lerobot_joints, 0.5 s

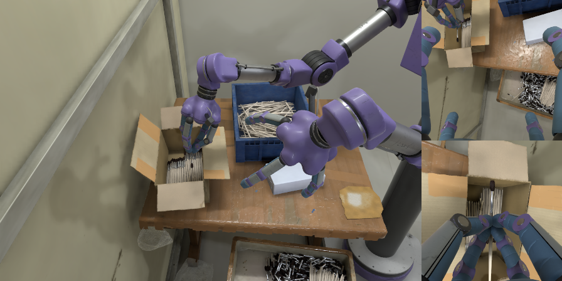R joints 52 7 57 45 -104 91, 843 -301 969, 40 11 -91, 46 -88 10, 1, tips 0 -10 179, 12 1 180, -1 11 179, -13 -1 179. L joints 59 -9 65 92 -145 98, 735 13 1142, 6 -59 -80, -96 -24 11, 195, tips 0 110 179, 110 0 179, 0 -110 179, -110 0 179. Camera 1110 464 1710, -30 -68 -66, -89 45 -5
{"right_j1.pos": 51.6, "right_j2.pos": 6.7, "right_j3.pos": 57.4, "right_j4.pos": 44.7, "right_j5.pos": -104.0, "right_j6.pos": 91.0, "right_grip.pos": 1, "right_thumb_x.pos": 0.0, "right_thumb_y.pos": -10.2, "right_thumb_z.pos": 179.1, "right_index_x.pos": 11.8, "right_index_y.pos": 0.9, "right_index_z.pos": 179.6, "right_middle_x.pos": -1.1, "right_middle_y.pos": 10.9, "right_middle_z.pos": 179.4, "right_ring_x.pos": -12.8, "right_ring_y.pos": -0.5, "right_ring_z.pos": 179.5, "left_j1.pos": 59.5, "left_j2.pos": -8.7, "left_j3.pos": 64.8, "left_j4.pos": 91.9, "left_j5.pos": -145.4, "left_j6.pos": 97.9, "left_grip.pos": 100, "left_thumb_x.pos": 0.0, "left_thumb_y.pos": 109.8, "left_thumb_z.pos": 178.8, "left_index_x.pos": 109.9, "left_index_y.pos": 0.0, "left_index_z.pos": 178.8, "left_middle_x.pos": 0.0, "left_middle_y.pos": -109.9, "left_middle_z.pos": 178.8, "left_ring_x.pos": -109.9, "left_ring_y.pos": 0.0, "left_ring_z.pos": 178.8}

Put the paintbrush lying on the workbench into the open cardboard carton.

{"right_j1.pos": 57.0, "right_j2.pos": 10.6, "right_j3.pos": 39.5, "right_j4.pos": 35.4, "right_j5.pos": -82.7, "right_j6.pos": 73.1, "right_grip.pos": 0, "right_thumb_x.pos": 0.0, "right_thumb_y.pos": -6.2, "right_thumb_z.pos": 177.1, "right_index_x.pos": 5.6, "right_index_y.pos": 1.6, "right_index_z.pos": 176.1, "right_middle_x.pos": -3.0, "right_middle_y.pos": 4.4, "right_middle_z.pos": 175.8, "right_ring_x.pos": -7.7, "right_ring_y.pos": -0.5, "right_ring_z.pos": 176.5, "left_j1.pos": 59.5, "left_j2.pos": -8.7, "left_j3.pos": 64.7, "left_j4.pos": 91.9, "left_j5.pos": -145.4, "left_j6.pos": 97.9, "left_grip.pos": 100, "left_thumb_x.pos": 0.0, "left_thumb_y.pos": 109.8, "left_thumb_z.pos": 178.8, "left_index_x.pos": 109.9, "left_index_y.pos": 0.0, "left_index_z.pos": 178.8, "left_middle_x.pos": 0.0, "left_middle_y.pos": -109.9, "left_middle_z.pos": 178.8, "left_ring_x.pos": -109.9, "left_ring_y.pos": 0.0, "left_ring_z.pos": 178.8}
